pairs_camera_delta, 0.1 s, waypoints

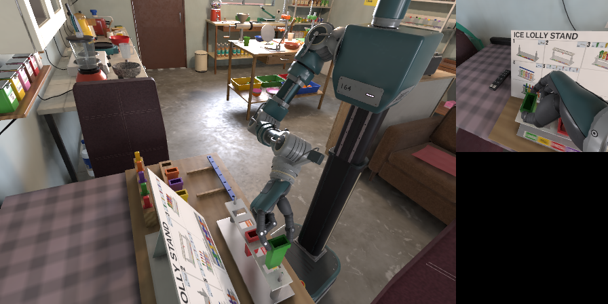R 112 201 535, 22 97 -4, -92 19 -35, 27, tips 15 17 124, 14 72 125, 6 45 63, -10 42 56, -22 41 51. Camera 673, 6 -81 -58

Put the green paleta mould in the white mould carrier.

position x=-1 y=+5 z=+2 rotation rx=-0.5 ry=+0.7 rz=+0.3 grip=-15 thumb thumb_x=+1 thumb_y=+15 thumb_z=-2 index index_x=+2 index_y=-14 index_z=-3 middle middle_x=+0 middle_y=+0 middle_z=+0 ring ring_x=+0 ring_y=-1 ring_z=+1 little little_x=+0 little_y=+0 little_z=+0
